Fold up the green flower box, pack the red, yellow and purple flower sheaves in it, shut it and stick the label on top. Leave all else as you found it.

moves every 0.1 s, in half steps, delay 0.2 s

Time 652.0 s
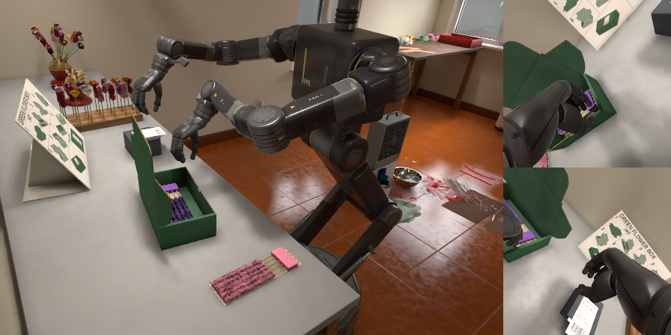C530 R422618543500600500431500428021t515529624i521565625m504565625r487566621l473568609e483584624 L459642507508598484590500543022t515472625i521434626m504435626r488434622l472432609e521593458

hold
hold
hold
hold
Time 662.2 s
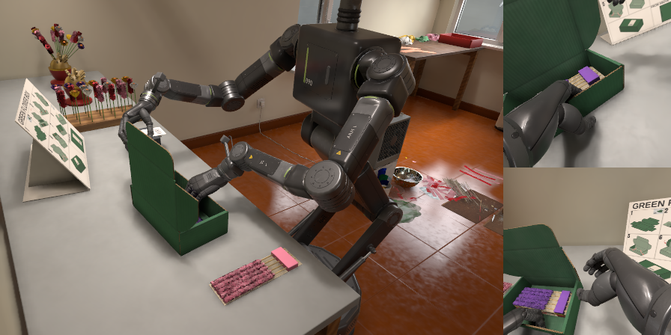C530 R423627501534566433416489447034t515522624i521572625m504571625r487572621l473574609e488618590 L469668483474594524587512548018t515470624i520437625m504437626r487437621l472434609e555613425

R476500481513510532500t500504500l500496500
R476502481513510532500i500496500r500498500 Lr498488505
R475502481513510532500t501509498i500496499m500497499 Lr498487505
R475500481513510532500t500501500i500499500m499500500
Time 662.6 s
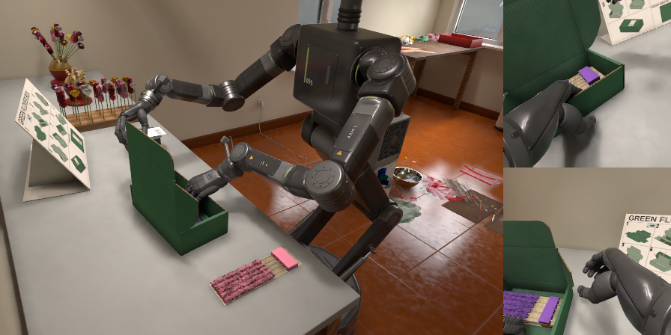C530 R419627498517576437416478450024t515527624i521567625m504566625r487566621l473569609e488618588 L468668483474594524587512548018t515470624i521437626m504437625r488438620l472434609e555613425

R475500481513510532500t500499500m500501500 Lr498486505
R476502481513510532500
R485502480510508524500 Lr498485505
R497502478508506516500 Li499505498
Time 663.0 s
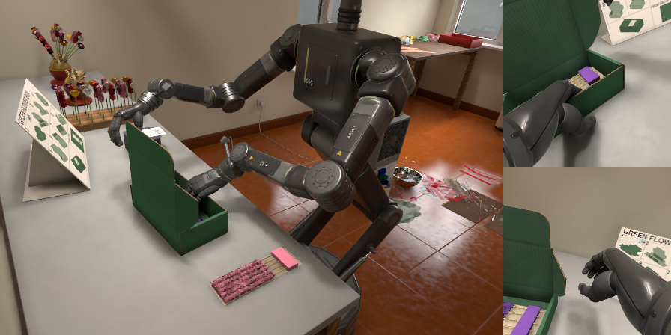C530 R413627495496583444419464454021t515530624i521565625m504565625r487566621l473568609e488619585 L468668483474594524587512548018t515470624i521437626m504437625r488438620l472434609e555613425

R506500479 Lr497485506
R511502483501502504500 Lr497484506
R516500486500504500500
R520502485501506497500 Li500505499r497483505
